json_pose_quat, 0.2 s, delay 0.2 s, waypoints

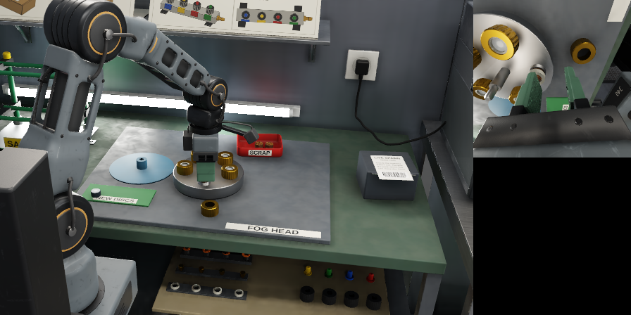R 405 -201 88, 0 -1 -100, -98 -18 0, 36. Base. Camera -670 -404 698, 88 11 -47, 14 -99 3
{"arm": {"position": [0.405, -0.201, 0.088], "rotation": [0.002, 0.769, -0.639, 0.003], "gripper": 0.036}, "base": [0.000, 0.000, 0.000]}

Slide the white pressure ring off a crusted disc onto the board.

{"arm": {"position": [0.430, -0.191, 0.088], "rotation": [-0.002, 0.755, -0.656, 0.003]}, "base": [0.000, 0.000, 0.001]}
